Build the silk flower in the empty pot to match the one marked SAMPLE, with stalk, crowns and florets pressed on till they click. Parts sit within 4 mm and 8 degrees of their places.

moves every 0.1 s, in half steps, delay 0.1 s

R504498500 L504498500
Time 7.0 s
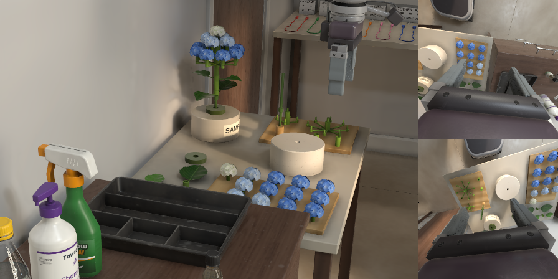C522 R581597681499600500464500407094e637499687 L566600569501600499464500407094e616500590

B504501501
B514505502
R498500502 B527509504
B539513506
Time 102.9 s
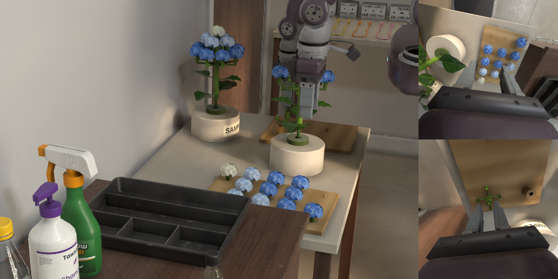C522 R560665736500600500469500405026e583543722 L557631612501600501468502405054e578506607

L503564390
L506570396496502502500
Re502502500 L508576414e433570429
L508582437
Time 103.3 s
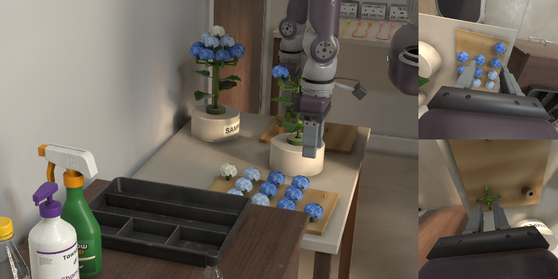C522 R560665736500600500469500405026e583543722 L558646589500600500466500406054e567518592

L504586458498502502500
L504586476
L503582488
L504576496
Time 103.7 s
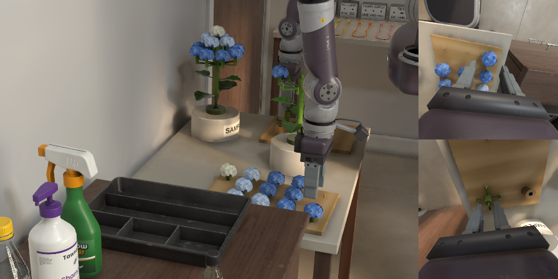C522 R560665736500600500469500405026e584543722 L559665581501600500465501406054e556536581

L502556500
L502538500
L504520500
hold
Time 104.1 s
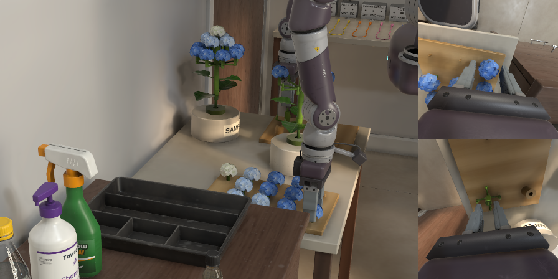C522 R560665736500600500469500405026e584543722 L559677580500600500465500406054e552549580

hold
L500498500
L500498500500500500460
L500498500500500500460
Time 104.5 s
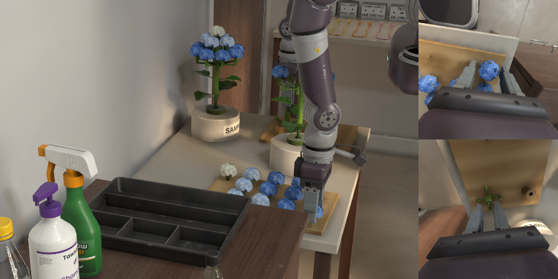C522 R560665736500600500469500405026e584543722 L559677581500600500465500406054e552550580

L502498500500500500460
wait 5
L500496498
L500476500
L502452500
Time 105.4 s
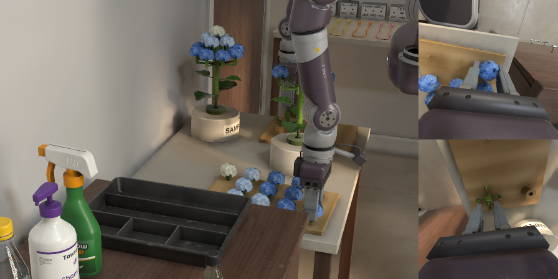C522 R560665736500600500469500405026e584543722 L559676581500600500465500406039e552550580

L502424502
L503402506
L504394517
L503394528
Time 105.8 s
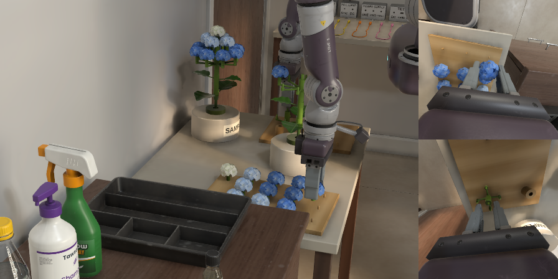C522 R560665736500600500469500405026e584543722 L559661581499600499465499406039e557534582

L505400549502498498500
L505400569
L508408585502498498500
L506416599
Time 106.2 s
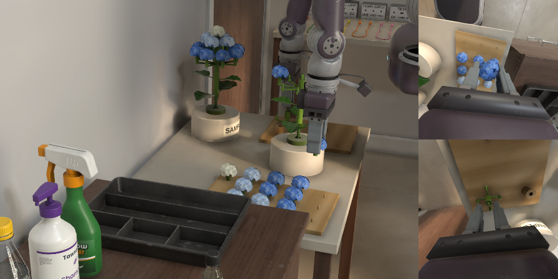C522 R560665736500600500469500405026e584543722 L559639591499600500466499406039e568512592

L507428611
L512442620502498498500
L514452626
L512458626504498496500
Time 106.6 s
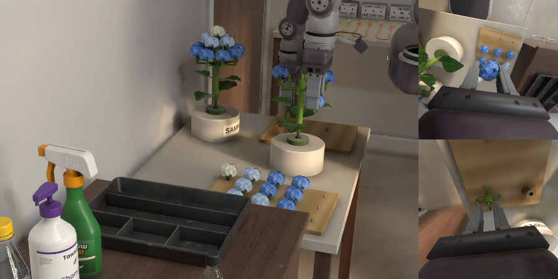C522 R560665736500600500469500405026e584543722 L560623615499600498467498406039e583500607

L511464628
L513470630504498498500
L513476630
L513480628
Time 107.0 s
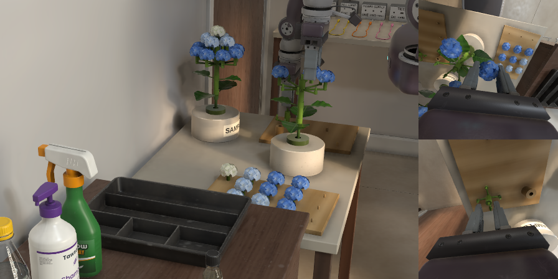C522 R560665736500600500469500405026e583543722 L562615642499600498469498405039e589498619

L511486616504498498500
L510492599
L509502575
L507510551502500498500
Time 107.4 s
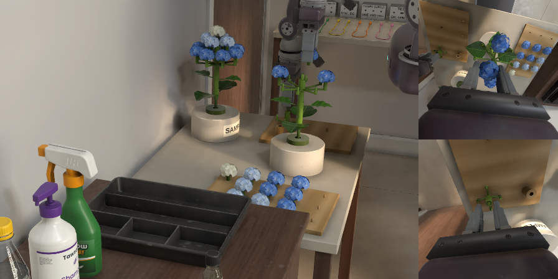C522 R560665736500600500469500405026e584543722 L563612668499600499470499405039e590502631

L503516526
L503520510
L502514502
hold
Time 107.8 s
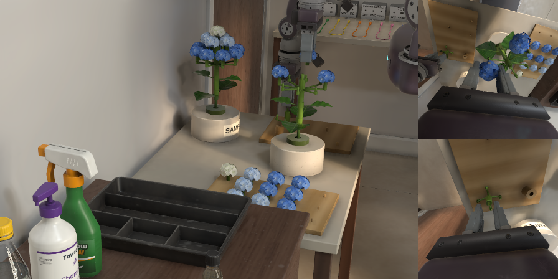C522 R560665736500600500469500405026e584543722 L564615675500600500470500405039e589506637

hold
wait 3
L500498496
hold
L502498496
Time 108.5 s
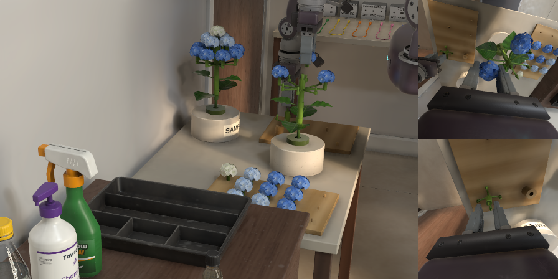C522 R560665736500600500469500405026e584543722 L563616675500600500470500405039e589507637

hold
hold
L500508498504500498500
L500518498506500499500
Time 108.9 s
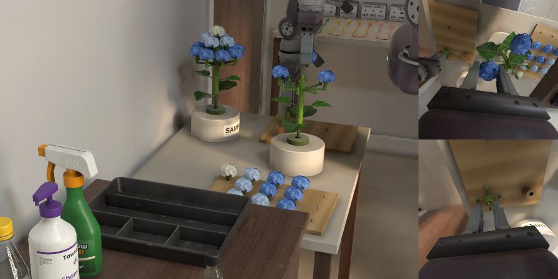C522 R560665736500600500469500405026e584543722 L564616675500600501470501405039e589507637

L500518496504500498500
L500516496
L500516498
L502514498
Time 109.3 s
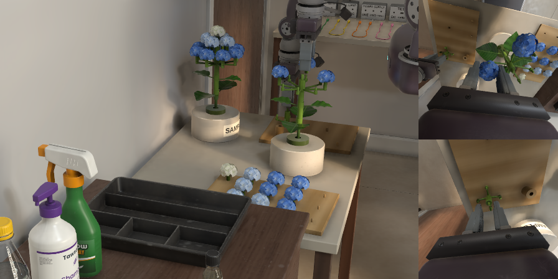C522 R560665736500600500469500405026e584543722 L563620675501600503470503405039e587509638

L502508498
hold
hold
hold
L502504498
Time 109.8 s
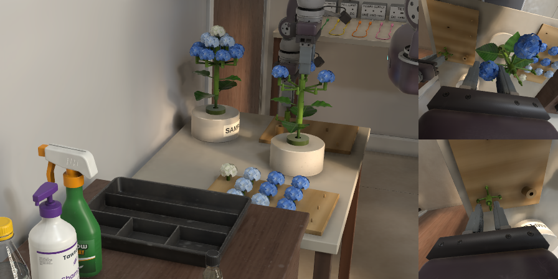C522 R560665736500600500469500405026e584543722 L563622675501600503470503405039e587510639

L502508498
L500514498
L500516496
L500516496
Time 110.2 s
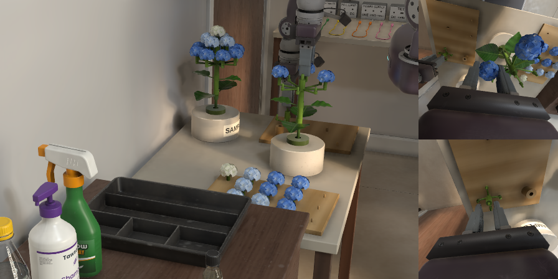C522 R560665736500600500469500405026e584543722 L563624676501600503470503405039e586511639

L501514494
L501504494
L500496496
L500494496
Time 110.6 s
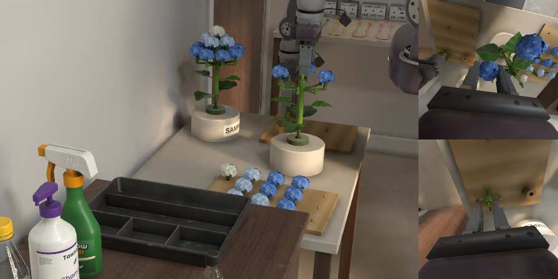C522 R560665736500600500469500405026e583544722 L563624676501600504470504405039e586511639

hold
hold
hold
L502498498500500500500
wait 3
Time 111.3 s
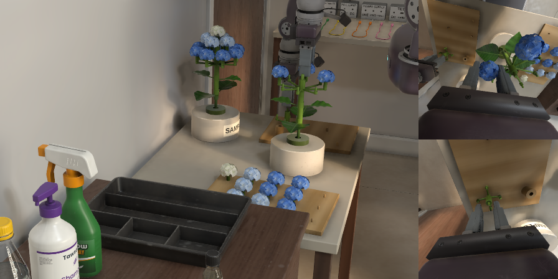C522 R560665736500600500469500405026e584543722 L563624676502600504470505405039e586511639

L500498496500500500515
hold
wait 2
L502498498
L502478498498500502500
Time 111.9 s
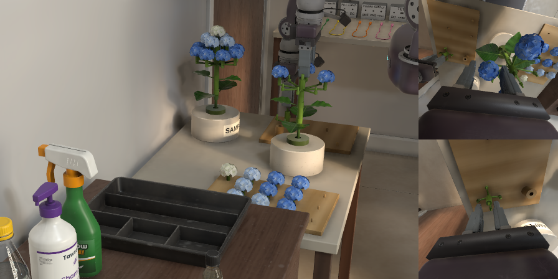C522 R560665736500600500469500405026e584543722 L563624675502600504470504405054e586511639

L502456496
L502450496
L501456494
L496470480
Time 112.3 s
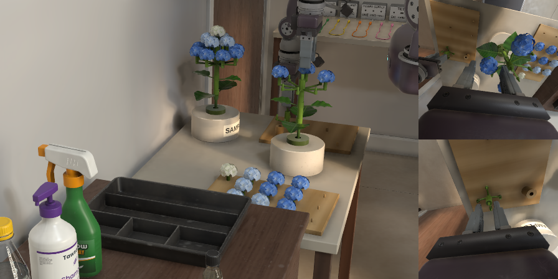C522 R560665736500600500469500405026e584543722 L564616675501600503470503405054e589506636

L492484463
L486498438498500500500
L482508416496500502500
L476520395496502502500
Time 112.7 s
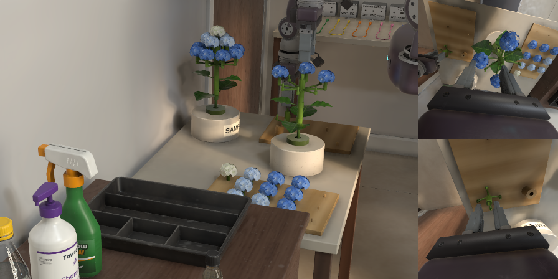C522 R560665736500600500469500405026e584543722 L562612668501600503470503405054e589503630

L474528381496502502500
L472534375
L474538375498502502500
L474542377
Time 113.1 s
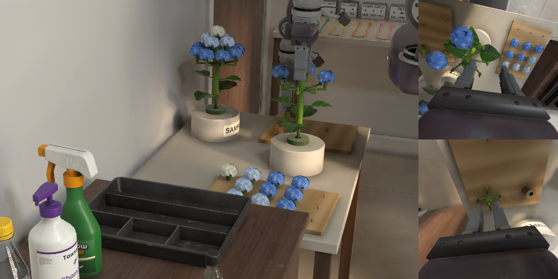C522 R560665736500600500469500405026e584543722 L556618643501600501469501405054e584502620

L474546379496502502500
L474552379496502502500
L475558383
L477568389498502502500
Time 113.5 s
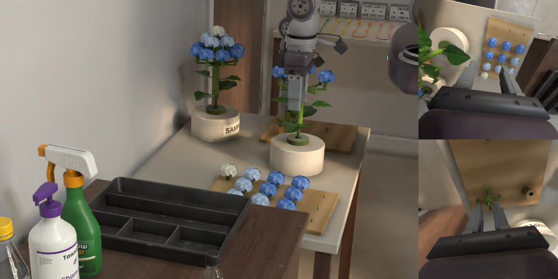C522 R560665736500600500469500405026e584543722 L551629617501600501467501406054e573506609

L478576395
L481584408498502504500
L486590422
L491590445498502502500
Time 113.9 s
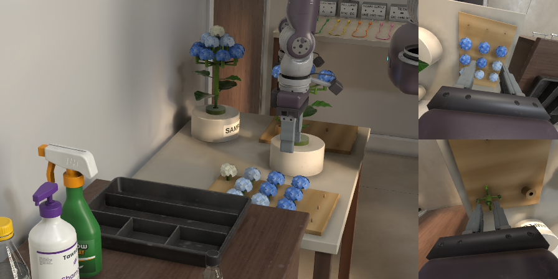C522 R560665736500600500469500405026e584543722 L546646595501600501465501406054e560520594

L498590464
L500588482
L503584492
L502566498
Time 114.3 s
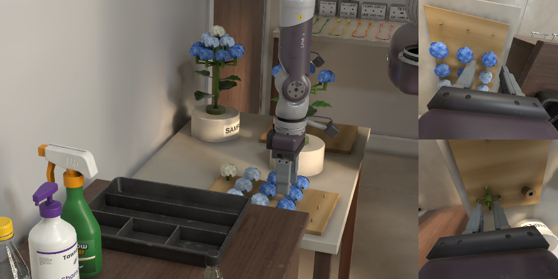C522 R560665736500600500469500405026e584543722 L544665586501600500464500407054e551539587

L502546500
L502524500
Le539512508
Le539506508
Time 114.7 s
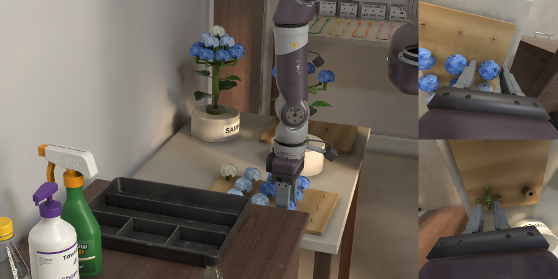C522 R560665736500600500469500405026e584543722 L544677586501600500465501406054e548550586

Le539504508
Le539504508
Le539504508
L502500502
Le539506510
L500498502
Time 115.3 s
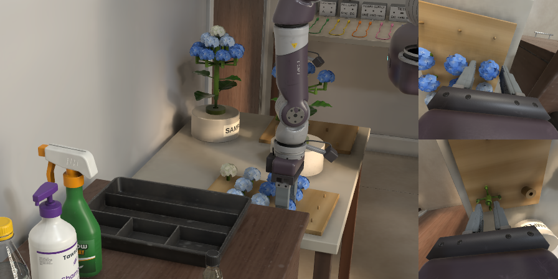C522 R560665736500600500469500405026e584543722 L544677586500600500465500406054e548550587

Le539504508
Le540504506
Le540504506
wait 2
L502500498
L500500496
